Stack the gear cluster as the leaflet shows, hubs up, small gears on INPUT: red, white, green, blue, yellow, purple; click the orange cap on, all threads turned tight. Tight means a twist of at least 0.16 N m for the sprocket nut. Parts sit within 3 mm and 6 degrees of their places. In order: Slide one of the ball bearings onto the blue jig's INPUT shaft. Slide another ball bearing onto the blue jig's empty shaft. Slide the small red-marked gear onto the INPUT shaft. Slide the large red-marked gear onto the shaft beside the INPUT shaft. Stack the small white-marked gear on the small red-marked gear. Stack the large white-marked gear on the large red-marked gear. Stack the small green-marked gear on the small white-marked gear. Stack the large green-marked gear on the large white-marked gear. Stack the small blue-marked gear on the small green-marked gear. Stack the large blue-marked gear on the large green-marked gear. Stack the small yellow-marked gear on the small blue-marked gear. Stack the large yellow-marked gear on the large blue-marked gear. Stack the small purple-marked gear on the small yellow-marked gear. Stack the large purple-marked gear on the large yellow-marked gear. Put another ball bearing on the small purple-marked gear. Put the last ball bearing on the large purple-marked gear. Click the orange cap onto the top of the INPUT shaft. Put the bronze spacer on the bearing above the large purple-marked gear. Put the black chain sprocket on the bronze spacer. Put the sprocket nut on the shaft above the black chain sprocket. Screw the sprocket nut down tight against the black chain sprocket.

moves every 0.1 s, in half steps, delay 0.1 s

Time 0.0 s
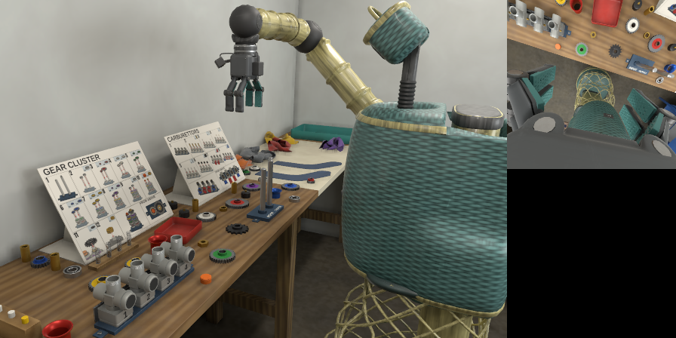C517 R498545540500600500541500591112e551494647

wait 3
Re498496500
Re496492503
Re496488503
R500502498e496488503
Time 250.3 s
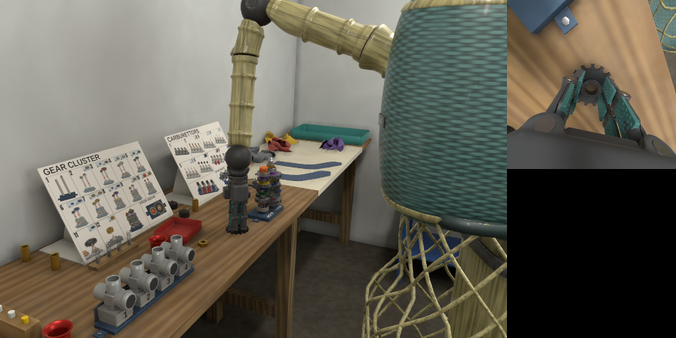C517 R492649576500600500525500403034e506474598

R500488500
R502472502
R507446505500504500500
R514420510500506500500
R521404519500510500500
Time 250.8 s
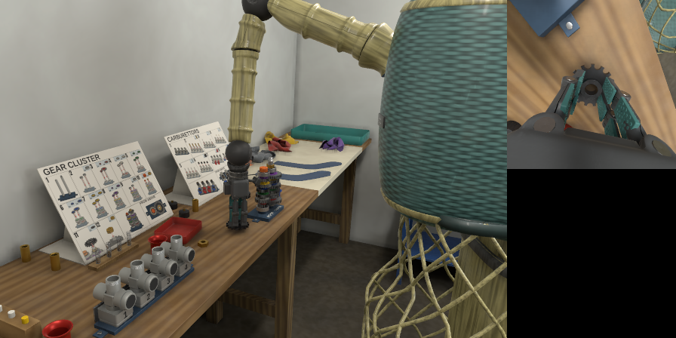C517 R493641577500600500523500403034e511463597

R526400524502512500500
R528400526502514500500
R526398526500514500500
R528398526500514500500
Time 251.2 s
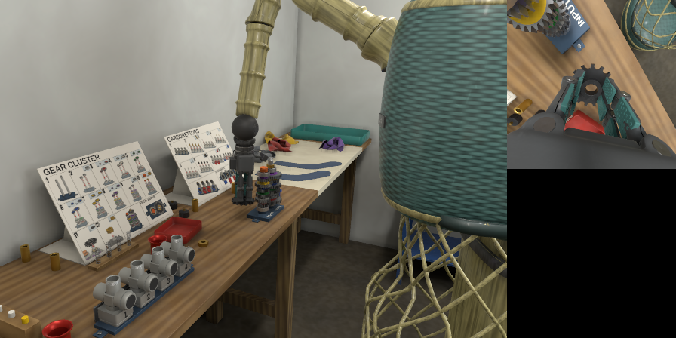C517 R498619582499600500514500401034e528444608

R531400530500516498500
R540410538500520498500e611442552
R550422549500524500500e609446540
R562442559502530500500
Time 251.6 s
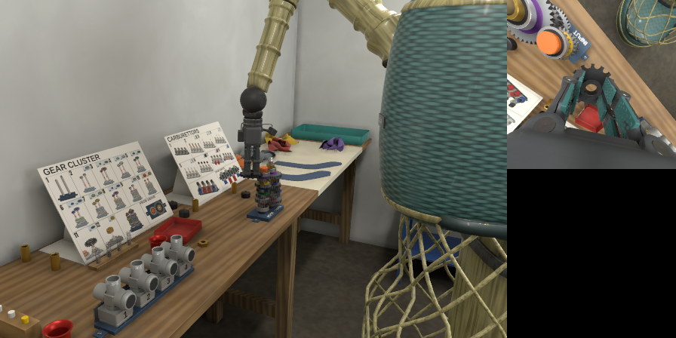C517 R506599590499600500501500400034e553431619

R569460567502534498500
R571474568500536498500
R567482569502534500500
R560490560502530500500
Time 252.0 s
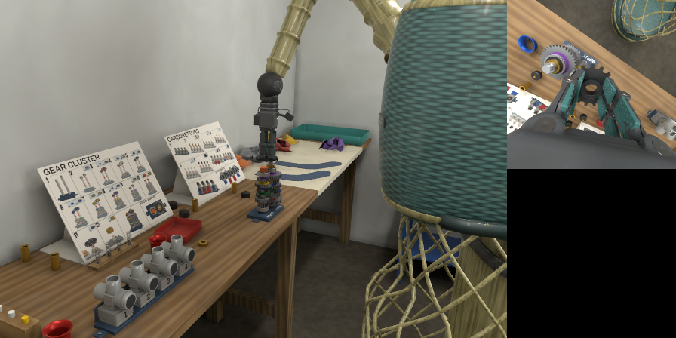C517 R520591604499600499476499403034e572425626

R550494549502526498500
R540502538502520498500
R529508530502514500500
R517510518502510500500
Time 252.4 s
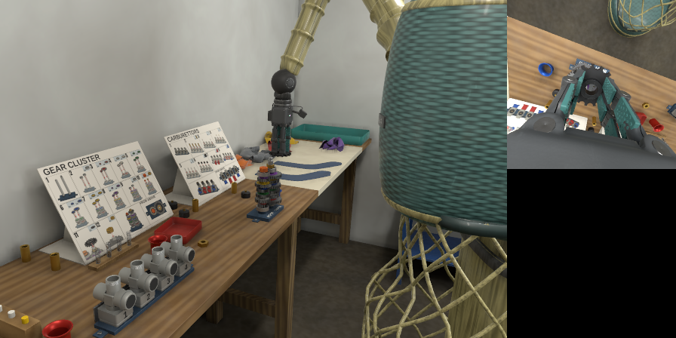C517 R531591614499600500460500408034e578423627

R507508505e487502494
R502504500e487502496
R502502500500500500500e493500497
Re498500498
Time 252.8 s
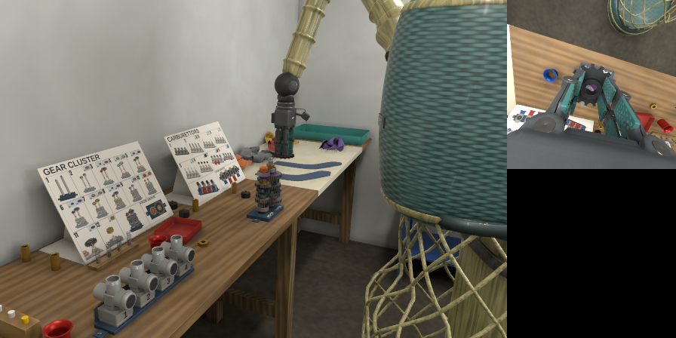C517 R532593616500600501457500410034e576423626

hold
hold
hold
R488496502
